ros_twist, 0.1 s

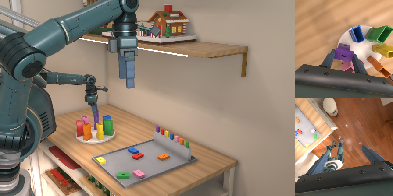R 388 -283 540, 0 0 -100, 0 -100 0, 110. L 357 676 118, 13 4 -99, -20 -98 -7, 52. Base. Camera 245 -1128 737, 23 93 -28, 97 -24 -1

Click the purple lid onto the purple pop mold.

right_twist: {linear: {x: 0.000, y: 0.000, z: 0.000}, angular: {x: 0.00, y: 0.00, z: 0.00}}
right_gripper: {position: 0.110}
left_twist: {linear: {x: 0.014, y: 0.016, z: -0.004}, angular: {x: 0.00, y: 0.00, z: 0.00}}
left_gripper: {position: 0.042}
cmd_vel: {linear: {x: 0.000, y: 0.000}, angular: {z: 0.00}}
